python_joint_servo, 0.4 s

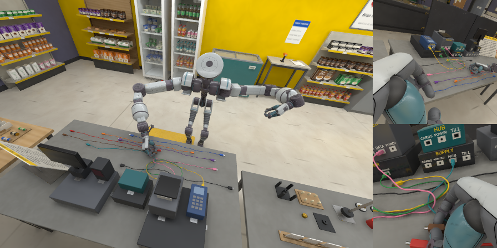R joints 107 69 -88 99 90 -20 49, 814 -297 3, 10 71 -70, 99 -15 0, 0, tips 25 43 133, 27 71 135, 9 54 89. L joints 123 111 -69 107 148 -78 3, 441 521 346, -20 -73 -65, -97 26 1, 10, tips 24 -36 133, 26 -80 135, 9 -55 93. Torso joints 292. Base. Camera 1491 18 1013, -74 -9 -67, -20 98 9
right.servo_j([1.862, 1.202, -1.527, 1.734, 1.571, -0.356, 0.855])
right.gripper.move(0.000)
right.move_thumb(0.025, 0.043, 0.133)
right.move_index(0.027, 0.071, 0.135)
right.move_middle(0.009, 0.054, 0.089)
left.servo_j([2.149, 1.930, -1.205, 1.863, 2.577, -1.362, 0.048])
left.gripper.move(0.010)
left.move_thumb(0.024, -0.036, 0.133)
left.move_index(0.026, -0.080, 0.135)
left.move_middle(0.009, -0.055, 0.093)
torso.move(0.292)
base.move(0.000, 0.000, 0.000)

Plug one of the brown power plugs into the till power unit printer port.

right.servo_j([1.897, 1.207, -1.514, 1.789, 1.245, -0.421, 1.231])
right.move_thumb(0.027, 0.064, 0.122)
right.move_index(0.032, 0.051, 0.123)
right.move_middle(0.009, 0.054, 0.082)
left.move_middle(0.009, -0.055, 0.092)
